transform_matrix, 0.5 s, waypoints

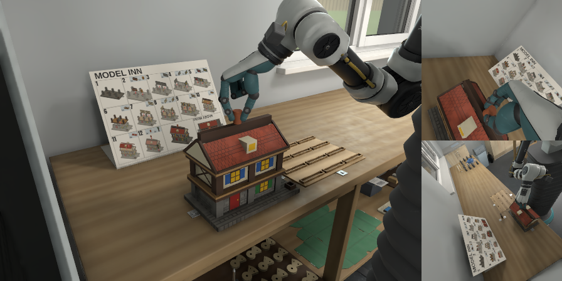R 347 -346 208, 5 1 -100, 77 -64 3, 8, tips 15 33 124, 25 55 125, 6 57 125, -10 43 56, -22 42 51. Base. Camera 538 207 400, -21 -89 -40, -97 24 -2
matrix: 0.634 0.772 0.046 0.347 0.772 -0.635 0.007 -0.346 0.034 0.031 -0.999 0.208; gripper: 0.008; thumb: 0.015 0.033 0.124; index: 0.025 0.055 0.125; middle: 0.006 0.057 0.125; ring: -0.010 0.043 0.056; little: -0.022 0.042 0.051
base: 0.000 0.000 0.000

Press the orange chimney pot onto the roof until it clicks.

matrix: 0.634 0.772 0.047 0.348 0.773 -0.635 0.006 -0.346 0.034 0.033 -0.999 0.212; gripper: 0.000; thumb: 0.018 0.058 0.115; index: 0.021 0.042 0.120; middle: 0.006 0.046 0.120; little: -0.022 0.041 0.051
